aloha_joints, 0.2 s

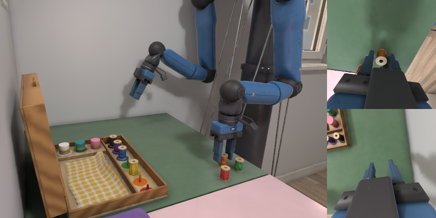R joints -2 -17 135 -1 -90 2, 409 -209 147, 46 0 -89, 0 -100 0, 38. L joints 7 -27 124 0 -97 -97, 270 238 32, 1 0 -100, -100 0 -1, 40. Torso joints 706. Base. Camera 814 795 410, -46 -84 -29, -88 47 5
[0.116, -0.466, 2.173, -0.002, -1.701, -1.688, 0.43, -0.028, -0.299, 2.349, -0.013, -1.576, 0.027, 0.41, 0.706, 0.000, 0.000, 0.000]

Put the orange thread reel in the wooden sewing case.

[0.116, -0.466, 2.173, -0.002, -1.701, -1.688, 0.23, -0.028, -0.299, 2.349, -0.013, -1.576, 0.027, 0.41, 0.706, 0.000, 0.000, 0.000]
